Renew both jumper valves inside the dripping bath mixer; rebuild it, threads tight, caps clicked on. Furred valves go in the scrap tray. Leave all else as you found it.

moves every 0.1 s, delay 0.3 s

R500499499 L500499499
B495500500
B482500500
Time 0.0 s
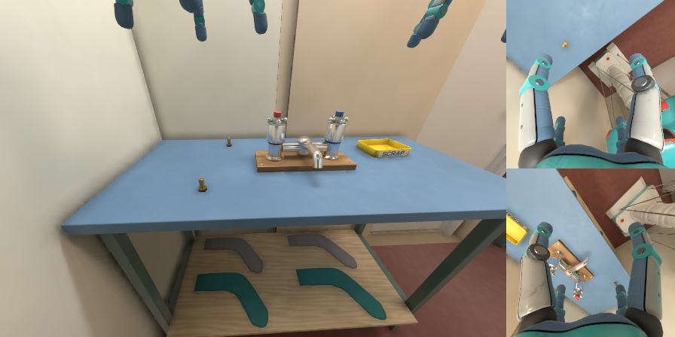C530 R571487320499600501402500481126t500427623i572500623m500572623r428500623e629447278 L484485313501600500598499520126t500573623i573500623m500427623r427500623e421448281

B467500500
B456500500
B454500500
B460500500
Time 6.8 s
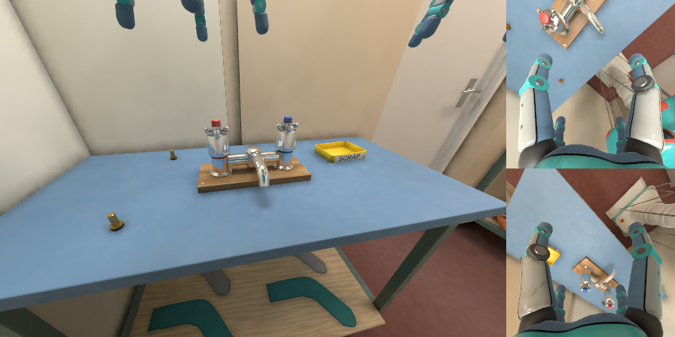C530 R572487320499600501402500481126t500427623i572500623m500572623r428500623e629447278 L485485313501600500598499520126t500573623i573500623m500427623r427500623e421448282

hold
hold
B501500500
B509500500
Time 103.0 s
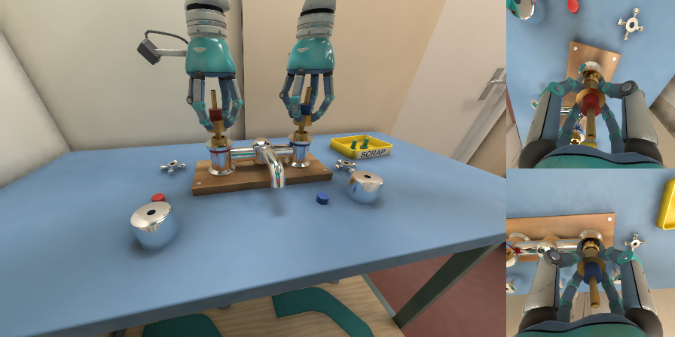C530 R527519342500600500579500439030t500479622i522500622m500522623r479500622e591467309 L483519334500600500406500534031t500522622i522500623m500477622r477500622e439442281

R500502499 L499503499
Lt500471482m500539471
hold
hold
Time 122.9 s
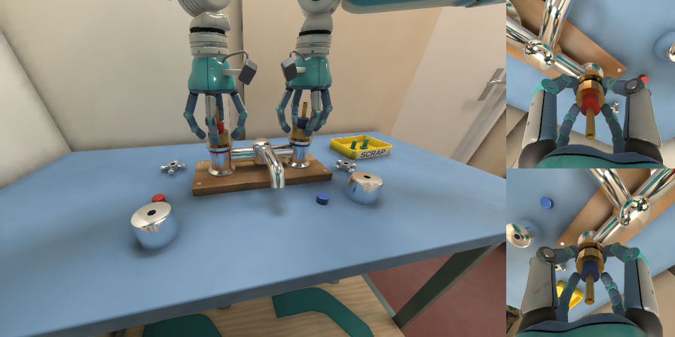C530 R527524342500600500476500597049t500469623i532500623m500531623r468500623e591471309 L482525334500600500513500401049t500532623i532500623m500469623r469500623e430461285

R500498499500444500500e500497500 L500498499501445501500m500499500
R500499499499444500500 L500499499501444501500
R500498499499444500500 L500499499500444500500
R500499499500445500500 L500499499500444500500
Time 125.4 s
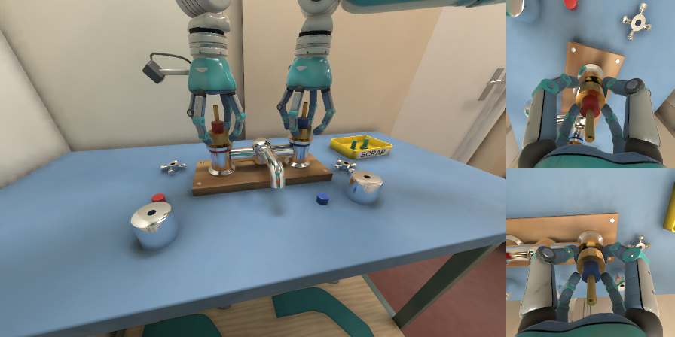C530 R527524342500600500579500439051t500468623i532500623m500532623r468500623e591471309 L482525334500600500406500535050t500532623i532500623m500468623r469500623e438447283

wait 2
R501499499t500504500i495500500m500496500r505500500 Lt500494500i495500500m500506500r504500501
R501500499 L501499499
Rt500504500i495500500 Lt500494500i495500500r504500500
Rt500504500i495500500m500496500r505500500 Lt500494500i495500500m500506500r506500500
Rt500504500i495500500m500496500r505500500 L500499499t500494500i495500500m500506500r506500500
Rt500504500i495500500r505500500 L500499499500503500500t500499500i495500500m500501500r503500500
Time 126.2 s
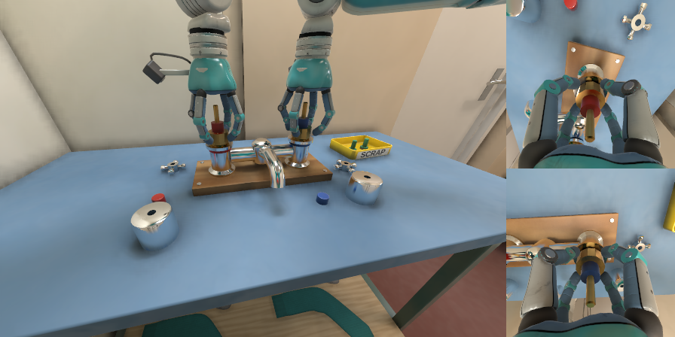C530 R528525342500600500579500439045t500471623i528500623m500529623r471500623e591471309 L483525334500600500406500535041t500527623i528500623m500472623r471500623e438447283

Rt500499500i499500500m500496500r502500500 L500499499500522500500t500500499i495500500r500500499
R500499499500504500500t500499500m500496501r500500499 L500499499500543500500t500486494i483500493m500519492r519500492
R500499499500523500500 L500499499500553500500t500474486i469500481m500535479r534500480e496503500
R500499499500543500500t500506499i490500497m500493498r509500497 L500499499500554500500t500473485i467500478m500537477r536500478
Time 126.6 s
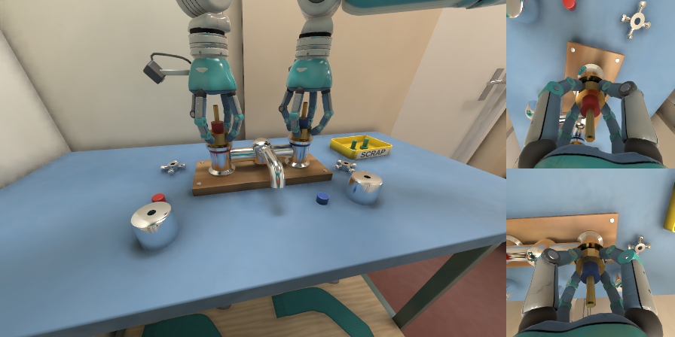C530 R528525342500600500579500439038t500474623i525500624m500525623r475500624e591471309 L483525334500600500408500540038t500525624i525500624m500473624r473500624e438448283

R500499499500552500500t500518492i473500486m500476487r527500487e500498500 L501498499500554500500t500476487i471500481m500533480r533500481
R499499499501554500500t500524487i466500479m500468479r534500480 L501498498499554499500t500475486i469500480m500534479r534500479
R499499499501555500500t500519491i473500485m500474485r528500485 L501498498499555499500t500472484i466500477m500537475r537500476
R500500499501554500500t500518491r527500485 L501498498500555500500t500470481i463500473m500540471r540500472
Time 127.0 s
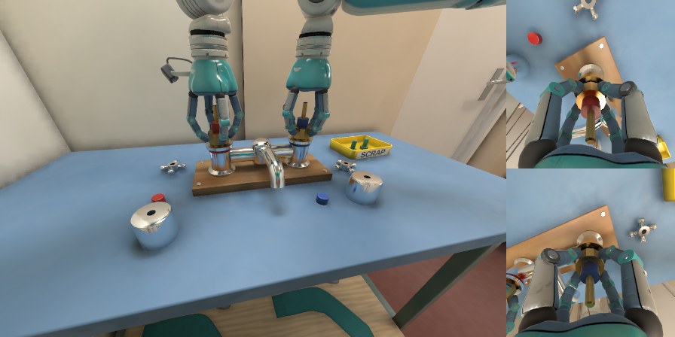C530 R528525342500600500547500412036t500474623i524500623m500523623r475500623e591472309 L482525334499600500462500592033t500522623i522500623m500476623r475500623e436450283

R500500499501554500500i473500485r527500485 L501497498500555500500t500469480i462500471m500542469r542500470
R500500499501555500500t500519490i472500483m500474484r528500484e500499500 L500497497499554500500r541500470
R500500499501555499500t500520489i471500482m500473483r529500482 L500497497499554499500i462500470
R500500499501554499500t500521489i470500481m500472482r530500482 L500497497499555499500
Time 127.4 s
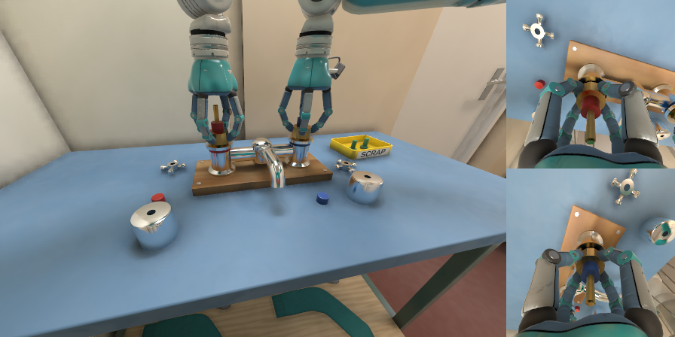C530 R527525342500600500469500405031t500477622i521500622m500521622r478500622e591471309 L483525335500600501541500591033t500522623i522500623m500476623r476500623e434453284

R501500499501554499500t500522488i469500480m500471481r531500480 L500497497499555500500
R501500499501555499500i468500479m500470480r532500479 L500497497500555500500
R501500499501555499500t500523487i467500478m500469479r533500478e500500500 L499497497500555500500
R501500499501555499500t500524486i466500477m500468478r534500477 L499497498499554500500
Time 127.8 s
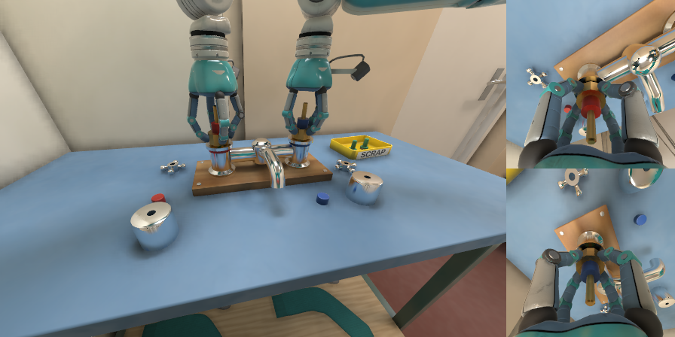C530 R527525342499600500410499457031t500477622i521500622m500521622r478500622e591471309 L483526334500600500594500533032t500522623i522500622m500476623r476500623e432456285

R501500499500555499500i465500476m500467477r535500476 L499497498499554501500
R501500499500554499500t500525485i464500475m500466476r536500475 L499497498500555500500
R501500499500554499500t500526485i464500474m500465475r536500474e500499500 L499497498500555500500
R501500499500555499500t500527484i463500473m500464474r537500473 L498497498500554500500
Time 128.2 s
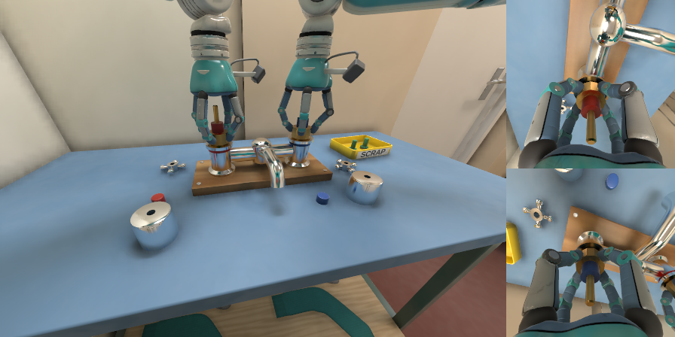C530 R527525342499600500411499545031t500477622i521500622m500521622r478500622e592472309 L483526334500600500584500446032t500522623i522500622m500476623r476500623e431459285

R501500499500555499500t500527483i462500471m500464472r538500471 L499497499500554500500e499501500
R501500498500554499500t500528482i461500470m500463471r539500470 L499497499500554500500
R500500498499555499500 L499497499500555501500
R500500498499555499500 L499497500500551501500t500471482i464500474m499539473r539500474
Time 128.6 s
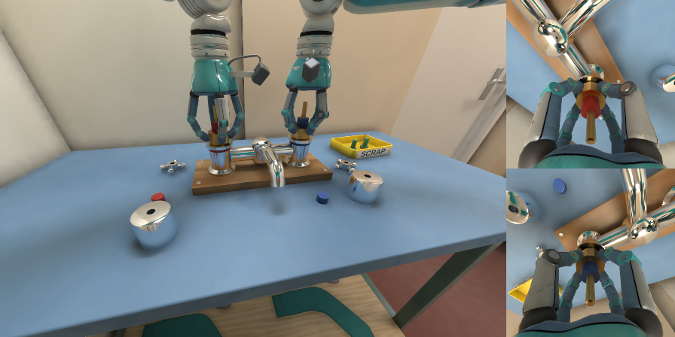C530 R527525342499600501462499592031t500477622i521500622m500521622r478500622e592471309 L483525334501600500529500404032t500522623i522500622m500476623r476500623e430461285

R500500498499555499500 L499497500500532500500t500470481i463500472m499540471r540500472
R500500498499551500500e500498500 L499497500500512500500t500469480i462500470m499541469r541500470
R500500499499533500500 Lm499541469
R502500499499515499500t500526483i464500472 Lm499541469
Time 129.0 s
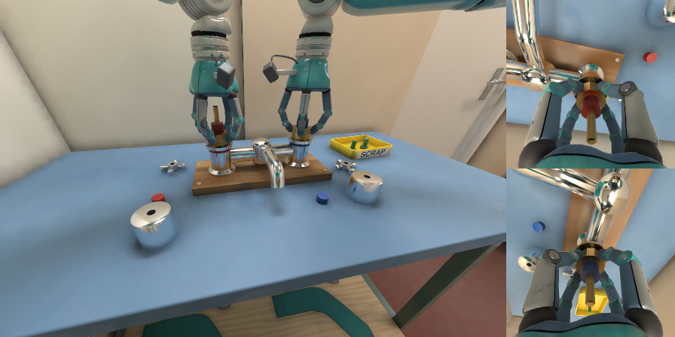C530 R527525342500600501540499592031t500477622i521500622m500521622r478500622e591472309 L483526334500600500457500410033t500522623i522500622m500476623r476500623e430462285

R503501496
Ri466500474r542500468
hold
hold
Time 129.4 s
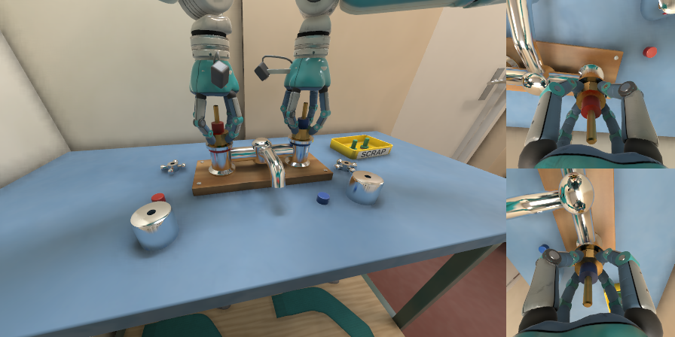C530 R527525343500600500570500572030t500478621i519500622m500521622r476500623e591471309 L483526334500600499454499411033t500522623i522500622m500476623r476500623e430462285

R502500497t500515493i479500489m499478489r524500488 Lt500483492i477500488m499524488r524500488
Rt500501500i499500500m500499500r499500500 L499498500t500501500i499500500m500501500r501500500
Rt500499500i501500500m500501500r498500500 Lt500502500i501500500m500499500r499500500
R502499497t500498500i501500500m500502500r496500500 L499497500t500503500i502500500m500498500r498500500
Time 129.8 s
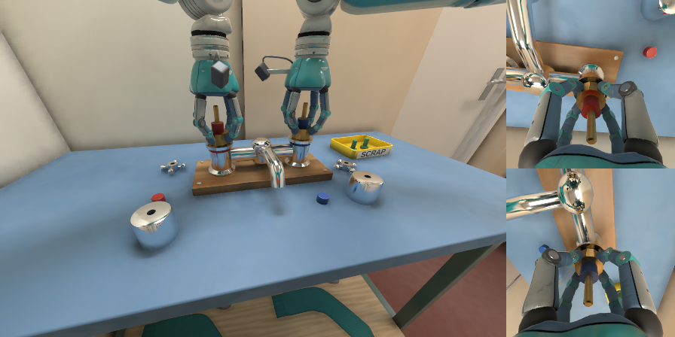C530 R527525343500600500571500570031t500477621i520500622m500521622r476500623e591471309 L483526334500600499454500411033t500522623i522500622m500476623r476500623e430462285

R501494498t500497500i501500499m500501499r496500500 L500491499500502500500t500503500i502500500m500497500r497500500
R501486498500499500500t500492500i509500500m500508500r491500500 L500482499500500500500t500507500i507500500m500493500r492500500
R500472498500493500500t500481501i520500500m500519500r484500500 L500470499500495500500t500515500i517500499m500485500r484500500
R500460498500486500500t500484501i522500500r485500500 L500461498500489500500t500516500i519500499m500484500r485500500
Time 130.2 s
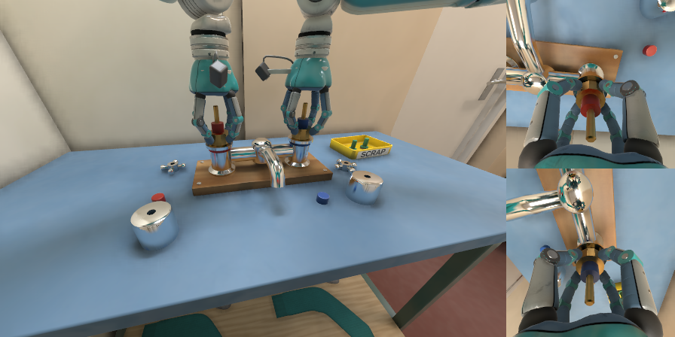C530 R527524342500600500572500569037t500474622i524500623m500525623r474500623e591471309 L483525334500600500453500412039t500526623i526500623m500474623r474500623e430462285

R502454498500483500500i514500500 L498454495500486500500i513500500
R505455495500483500500i505500500m500505500 L496455489500486500500
R516472483500483500500m500502500 L489473473500486500500
R528493471500483500500 L482495458500486500500e459484490
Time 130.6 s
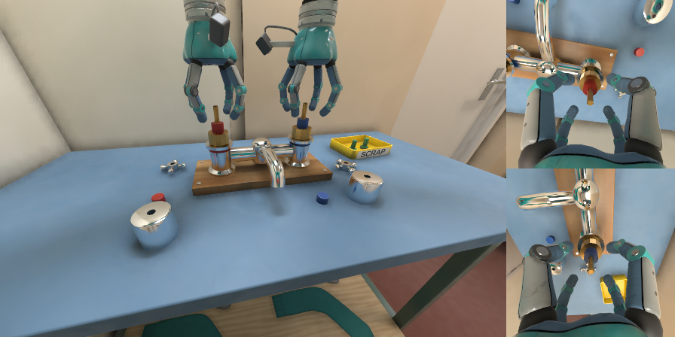C530 R527512342500600500562500579069t500458623i541500623m500540623r460500623e591466309 L482512334500600500462500408067t500540623i541500623m500460624r460500623e430456285

R533510467499484500500 L479510452500486500500r499500500e456489488
R532519468499484500500 L480518453500486500500
R529526470499483501500 L481525455500486500500
R526530472499483501500 L482529458499486500500
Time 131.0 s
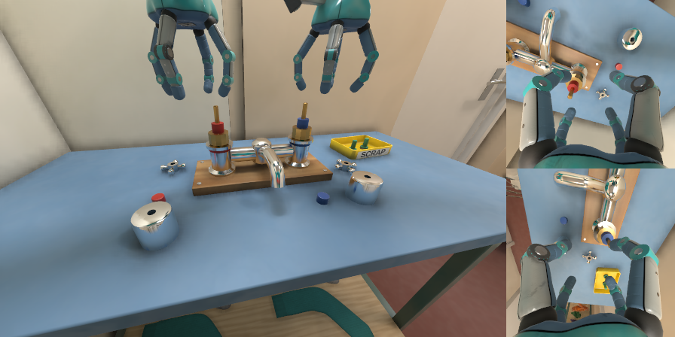C530 R536504334500600501540499592073t500457623i544500623m500543623r457500623e599461306 L477504321500600500482500402074t500544623i544500623m500456623r457500623e419447281

R524534476500483500500 L485534462499486500500
R520537479500483500500 L487537467499486500500
R513535486499483500500 L491535477500486500500
R507528492499485500500 L495528488500487500500
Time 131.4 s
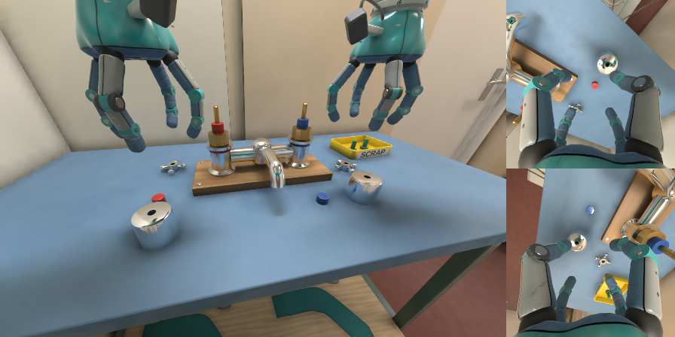C530 R548516321500600500516500599074t500457623i544500623m500544623r457500623e614466298 L468516303500600500503500400074t500544623i544500623m500456623r457500623e404447277

R503516497500490500500 L498516495500492500500
hold
hold
hold
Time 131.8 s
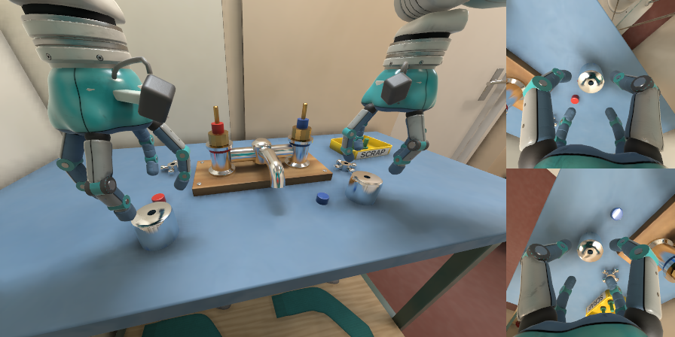C530 R553530316500600500493500600074t500456623i544500623m500544623r457500623e621472293 L465530295500600500523500403074t500544623i544500623m500456623r457500623e399453276

hold
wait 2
R500508499t500505500i495500500m500495500r505500500 L501508499t500495500i495500500m500505500r505500500
R500517499 L501517499
R500522499t500505500i495500500m500495500r505500500 L501522499t500495500i495500500m500505500r505500500e504511504
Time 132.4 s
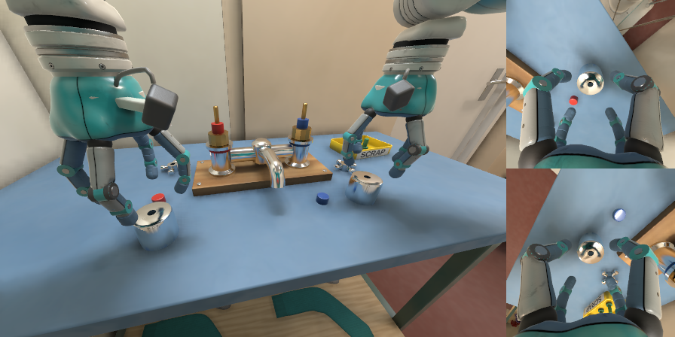C530 R553531316500600500491500600074t500456623i544500623m500544623r457500623e621473293 L465531295500600500523500403074t500544623i544500623m500456623r457500623e399454276

R500520499t500505500i495500500m500495500r505500500e498508501 L501520500t500495500i495500500m500505500r505500500
R500515499t500505500i495500500m500495500r505500500 L500515499t500495500i495500500m500505500r505500500
R500509499t500505500i495500500m500495500r505500500 L500509499t500494500i495500500m500505500r505500500
Rt500505500i495500500m500495500r505500500 Lt500494500i495500500m500505500r505500500
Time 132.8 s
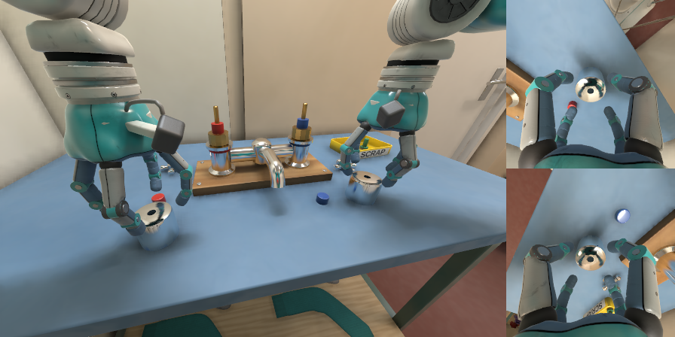C530 R553537317500600500491500600065t500461623i539500623m500540623r461500623e620476293 L465537295500600500523500403066t500539623i540500623m500460623r461500623e400457278

Rt500505500i495500500m500495500r505500500 Lt500494500i494500500m500506500r505500500
Rt500505500i495500500m500495500r505500500 L500499499t500494500i494500500m500506500r505500500
Rt500505500i495500500m500495500r505500500 Lt500494500i494500500m500506500r505500500
Rt500499500i495500500m500501500r501500500 Lt500499500i497500500m500501500r501500500
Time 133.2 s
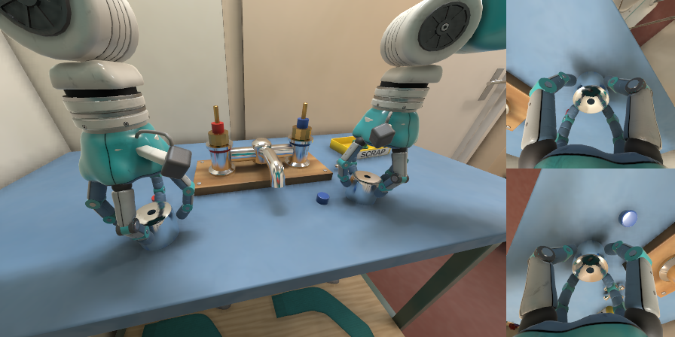C530 R553542316500600500491500600054t500467623i534500623m500534623r466500623e620478293 L465542295500600500523500403054t500533623i535500623m500465623r466500623e401460278

Rt500504498i495500498m500494498r506500498 Lt500493497i491500497m500510497r509500497
Rt500510496i487500495m500486495r515500495 Lt500487495i483500494m500518493r517500494
R500498499t500516494i479500492m500478492r523500491 L500498499t500483493i477500491m500524490r523500491
R500491499t500516495i479500492m500478492r523500491 L500491499i478500491
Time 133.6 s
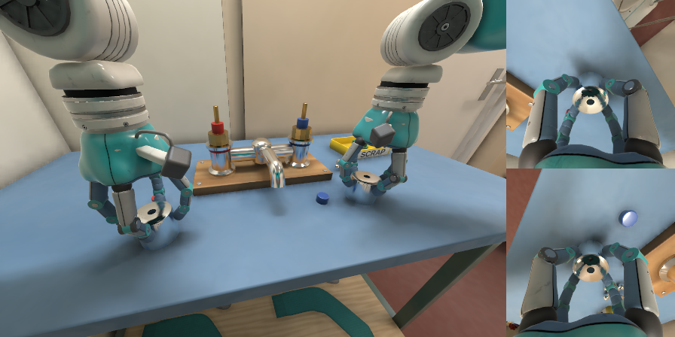C530 R553542316500600500491500600050t500469624i531500624m500532623r468500624e620477293 L465542295500600500523500403049t500530624i531500624m500468624r468500624e401460278

R500482500500499500500t500515495 L500482500500499500500
R498470501500494500500 L501470502500495500500
R496461503500489500500 L503461506500490500500
R493456507500486500500 L506455512500488500500
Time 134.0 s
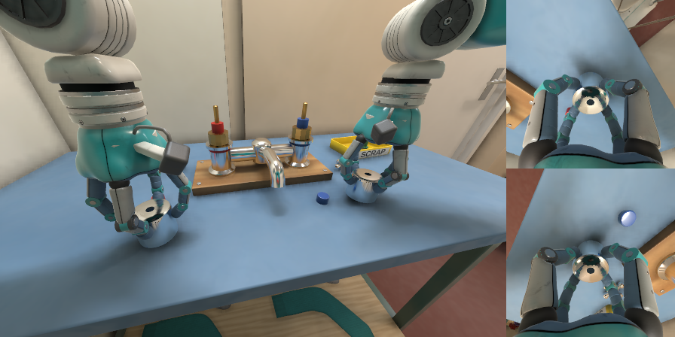C530 R553540316500600500491500600046t500471623i529500623m500530622r470500623e620477293 L465540295500600500524500403046t500529623i529500623m500469623r470500623e401459278

R489455511500485500500 L508454518500488500500
R485456515500485500500 L511455525500487500500
R482458518500485500500 L513458529500487500500
R479461520500485500500 L514461532500488501500e524483504
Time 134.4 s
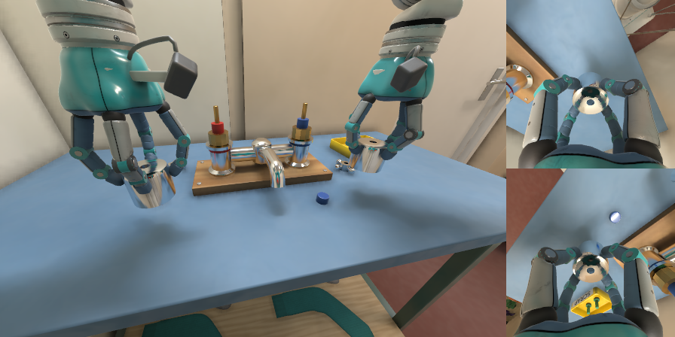C530 R550523319500600500475500597046t500471623i529500623m500530622r470500623e619470294 L467523299500600500537500407046t500529623i529500623m500469623r470500623e401451277

R477464522500485500500 L515464535500488501500
R475466524500486500500 L517468538500488500500
R473470526500486500500 L518472540501488500500
R471480528501485500500 L519481542501488500500
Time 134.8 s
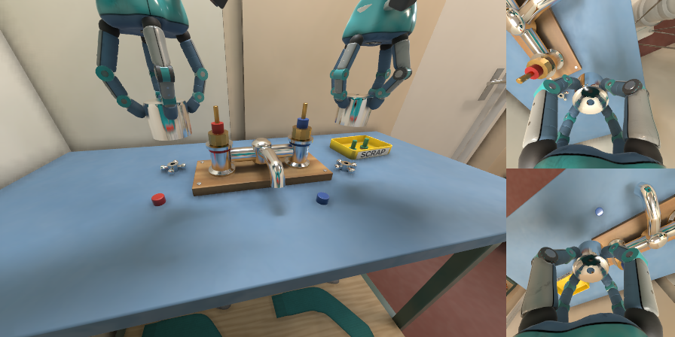C530 R542506327500600500453500588046t500471623i529500623m500530622r470500623e610464300 L473506312500600500554500416046t500529623i529500623m500469623r470500623e408444277

R472492527501485500500 L518492540501488500500
R482513517501485500500e479503507 L512513526501487501500
R493529505501485500500e495512503 L504529510501487501500
R500530499500486500500 L500531501501488500500
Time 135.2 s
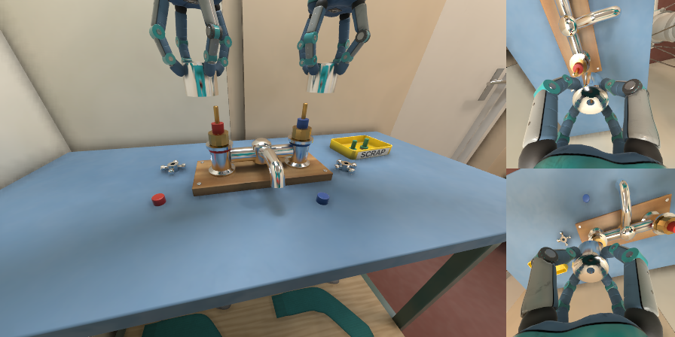C530 R531496339500600500435500576046t500471623i529500623m500530622r470500623e595460307 L481496329500600499568499427046t500529623i529500623m500469623r470500623e424442281

R501522498500487500500 L500522498501489500500
R500511499501491500500 L500511498501493500500
hold
R500498498 L500498499
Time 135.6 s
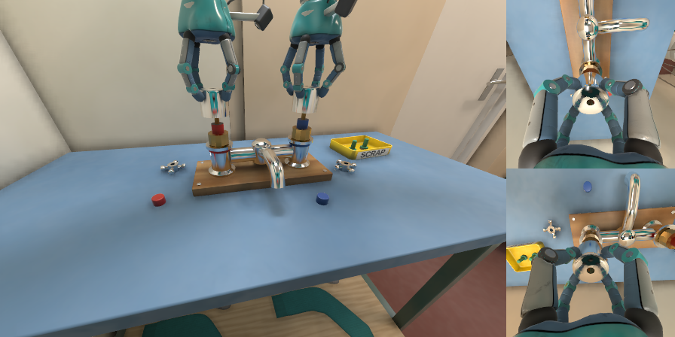C530 R527507342500600499420500560046t500471623i529500623m500530622r470500623e590464309 L483507334500600500580500440046t500529623i529500623m500469623r470500623e432449283

hold
hold
hold
R500502499 L501502499
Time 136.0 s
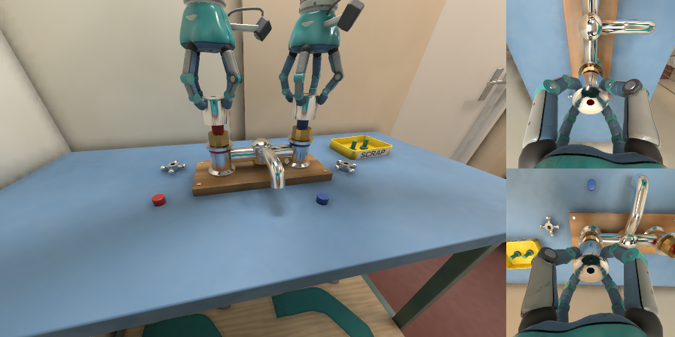C530 R527509342500600500417500556046t500471623i529500623m500530622r470500623e590466309 L483509334500600500583500444046t500529623i529500623m500469623r470500623e431450283

R500506499 L501506498
R500507498 L501507498
R500506498 L500506499
R500505499 L500505499
R501504499 L500504499
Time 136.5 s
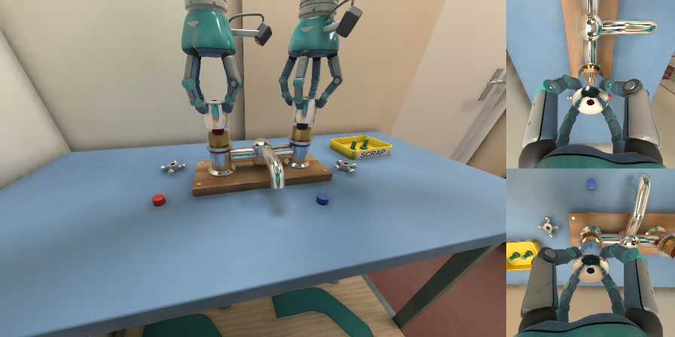C530 R527512342500600500417500556046t500471623i529500623m500530622r470500623e591467309 L483511334500600500583500444046t500529623i529500623m500469623r470500623e431451284

hold
R500499499
hold
hold
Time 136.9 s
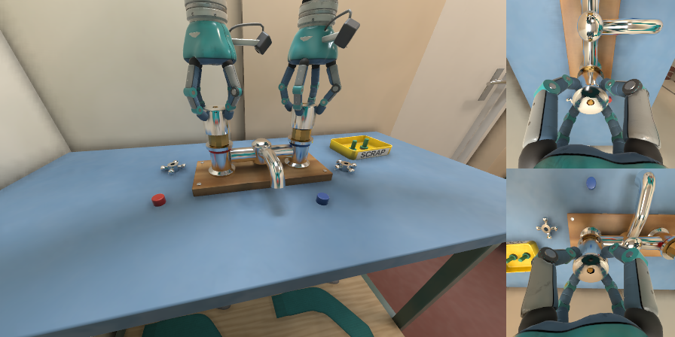C530 R527514342500600500417500556046t500471623i529500623m500530622r470500623e591468309 L483514334500600500583500444046t500529623i529500623m500469623r470500623e431453284

R500508499 L500508499
R500516499 L500516499
R500516498 L500516499
R500508499 L501509499
R501503499
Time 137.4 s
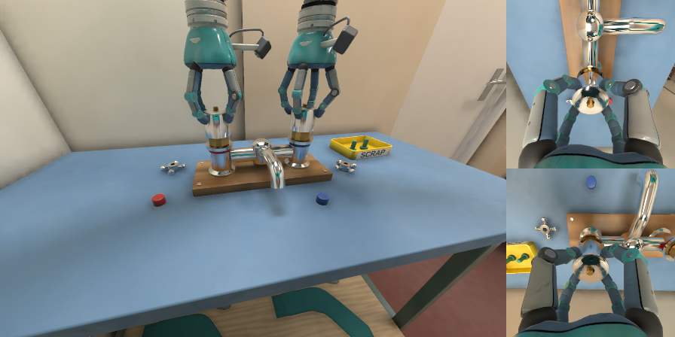C530 R527517342500600500417500556046t500471623i529500623m500530622r470500623e591469309 L483517334500600500583500444046t500529623i529500623m500469623r470500623e431453284

hold
hold
L500500499
Rt500511496i484500495m500484495r517500494 Lt500488496i484500494m499517494r517500494
